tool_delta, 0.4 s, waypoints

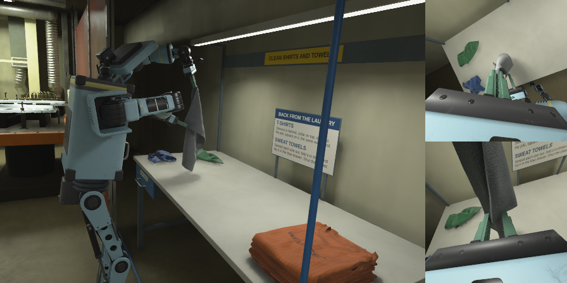R -164 272 1827, 83 42 38, 41 1 -91, 24. L -112 24 1842, 32 93 19, -16 25 -96, 3. Base. Camera 1404, 1 20 98, 100 -6 0

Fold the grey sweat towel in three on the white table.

R500500500501500500500 L501499500500500501499 B499500500
